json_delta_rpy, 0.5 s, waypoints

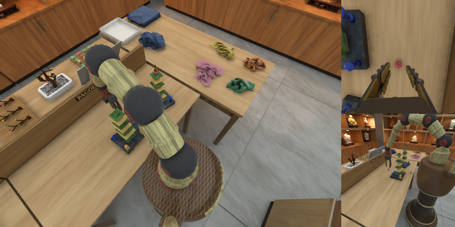R 626 -243 851, -2 1 -100, 98 -17 -2, 50. Base. Camera 10 127 1832, 21 -45 -87, -90 -43 0

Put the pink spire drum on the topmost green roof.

{"arm": {"position": {"x": 0.4, "y": -1.2, "z": -37.5}, "rotation": {"roll": -0.4, "pitch": -0.3, "yaw": 6.7}}, "base": {"forward": 0.1, "left": 0.1, "turn_left": 0.0}}
